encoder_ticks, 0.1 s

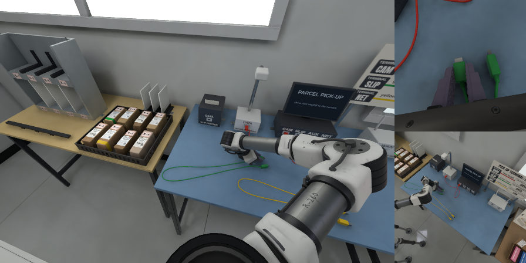R joints 43 99 -121 107 -127 91 136, 772 -123 15, 33 -67 -67, -90 -44 -1, 17. Torso joints 632. Base. Camera 247 24 628, 69 21 -69, 29 -96 0
2542,3179,675,3268,599,3078,3601,17,632,0,0,2048

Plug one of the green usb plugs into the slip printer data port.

2543,3173,671,3264,597,3069,3600,15,632,0,0,2048
